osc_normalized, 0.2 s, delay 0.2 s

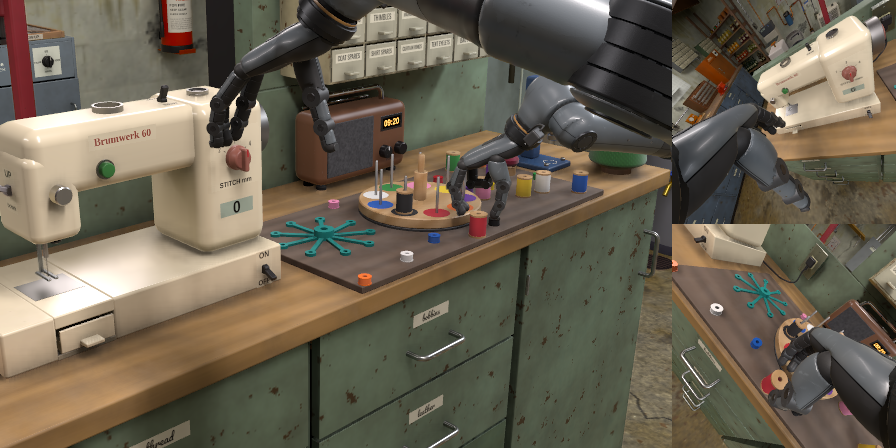R 488 -186 62, 0 -1 -100, 100 6 0, 39, tips 17 19 123, 26 75 124, 6 75 124, -13 40 67. L 529 356 295, 0 0 -100, -98 -21 0, 96, tips 17 13 122, 29 -106 123, 6 -107 125, -18 -107 121. Camera -10 1158 538, 47 -82 -34, -86 -50 1

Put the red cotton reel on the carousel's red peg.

[0.000, -0.003, -0.022, 0.000, 0.000, 0.000, 0.69, 0.000, 0.038, 0.000, -0.001, -0.040, 0.000, 0.000, -0.047, 0.000, 0.000, 0.000, 0.000, 0.000, 0.000, 0.000, 0.000, 0.000, 0.000, -1.00, 0.000, 0.000, 0.000, 0.000, 0.000, 0.000, 0.000, 0.000, 0.000, 0.000, 0.000, 0.000]
